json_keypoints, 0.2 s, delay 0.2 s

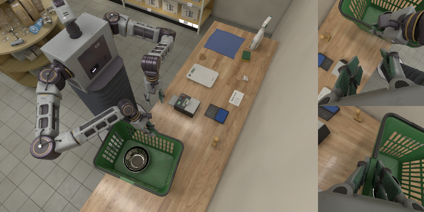R 590 -166 218, 58 4 -82, 19 -98 9, 17. L 539 -40 353, 14 -22 -96, -64 -76 8, 60. Camera 860 -438 1205, -29 39 -88, 85 53 -5
{"right": {"points": [520.6, -170.3, 316.4, 586.2, -147.9, 216.7, 593.2, -184.1, 220.0]}, "left": {"points": [521.3, -13.6, 468.7, 512.7, -70.6, 356.1, 564.4, -9.5, 349.9]}}

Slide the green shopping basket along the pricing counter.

{"right": {"points": [526.0, -193.5, 315.7, 593.8, -180.4, 217.0, 597.0, -200.3, 218.6]}, "left": {"points": [521.1, -12.3, 468.8, 512.5, -69.5, 356.3, 564.3, -8.4, 349.9]}}
